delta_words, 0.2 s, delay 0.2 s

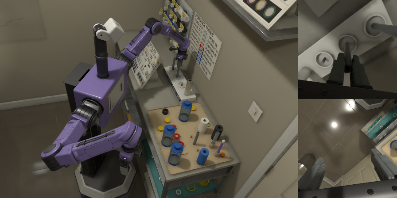R -17 966 554, 0 100 0, 34 0 94, 94. L 325 1203 1554, 0 100 0, 48 0 88, 17. Base. Camera 1366, 5 72 70, 100 -7 0

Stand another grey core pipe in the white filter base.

L down 10 close 17 B500500500
